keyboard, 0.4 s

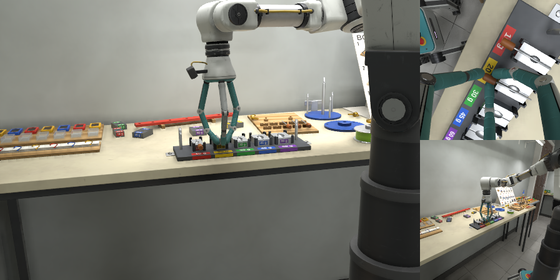R 20 299 1074, 2 100 -9, -16 9 98, 13, tips 0 -16 200, 10 4 201, -10 5 201. Base. Camera 342, -1 27 96, 100 3 0

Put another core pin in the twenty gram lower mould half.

> f5 x13 middle -2 1 1
